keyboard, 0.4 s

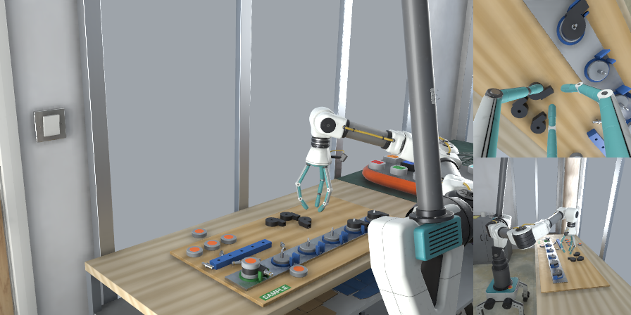R 264 651 1680, -5 100 -5, -44 -6 -90, 39, tips 0 -27 200, 22 13 200, -22 13 200. Base. Camera 742, 0 28 96, 100 -1 0

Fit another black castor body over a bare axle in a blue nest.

> a15 f18 w24 k1 q1 z13
